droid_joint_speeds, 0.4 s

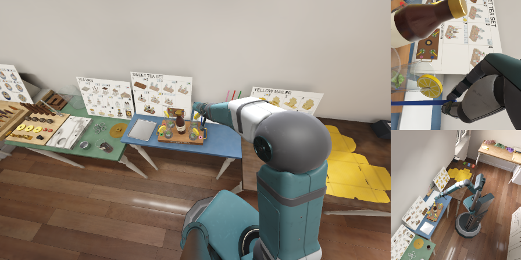R joints -61 32 105 -5 -38, 379 547 191, 46 6 -88, -1 100 7, 0, tips 16 37 125, 17 55 126, 6 45 63. Torso joints 674. Base. Head 44 57. Camera -10 222 792, 38 38 -84, 70 -71 0

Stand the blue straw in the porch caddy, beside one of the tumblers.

[0.00, 0.04, -0.02, 0.01, -0.01, 1.00, 0.000, 0.000, 0.000, 0.000, 0.000, 0.000, 0.000, 0.000, 0.000, 0.000, 0.000, 0.000, 0.000, 0.00, 0.00]
